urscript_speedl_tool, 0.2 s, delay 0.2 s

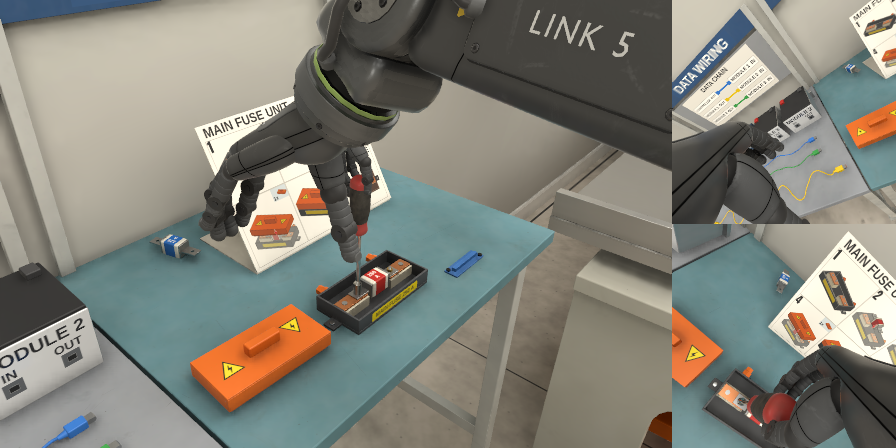R 32 406 786, 25 93 -28, -64 38 67, 24, tips 13 21 104, 18 57 106, 3 57 105, -10 51 102, -23 52 92. L -35 223 358, 0 100 0, 89 0 -46, 81, tips 13 10 103, 18 -89 104, 3 -90 105, -11 -90 102, -24 -88 86. Base. Camera 648, 0 51 86, 100 1 0

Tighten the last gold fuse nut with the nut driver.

speedl(in_tool([-0.004, 0.001, -0.001, 0.01, 0.76, 1.88]), a=5) # right
rq_move(231) # right
set_thumb([0.004, 0.045, -0.011]) # right
set_index([-0.003, -0.024, -0.005]) # right
set_middle([0.000, -0.009, -0.001]) # right
set_ring([0.000, 0.000, 0.000]) # right
set_little([0.000, 0.000, 0.000]) # right
speedl(in_tool([0.000, 0.000, 0.000, 0.00, 0.00, 0.00]), a=5) # left
rq_move(0) # left
set_thumb([0.000, 0.000, 0.000]) # left
set_index([0.000, 0.000, 0.000]) # left
set_middle([0.000, 0.000, 0.000]) # left
set_ring([0.000, 0.000, 0.000]) # left
set_little([0.000, 0.000, 0.000]) # left
set_base([0.000, 0.000, 0.00])
